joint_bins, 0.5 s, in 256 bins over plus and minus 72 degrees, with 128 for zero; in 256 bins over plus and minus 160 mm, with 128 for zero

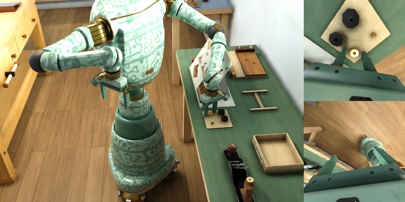R joints 111 86 -99 128 -124 118 -96, 329 -380 298, -1 0 -100, -99 -15 1, 110. L joints 73 20 -102 77 96 -79 74, 477 101 24, 0 0 -100, -20 -98 0, 47. Torso joints 387. Base. Camera 1286 -1091 1157, -58 56 -59, 72 70 -4

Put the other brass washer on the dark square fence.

128 128 128 128 128 128 128 255 128 128 128 128 128 128 128 0 128 128 128 128
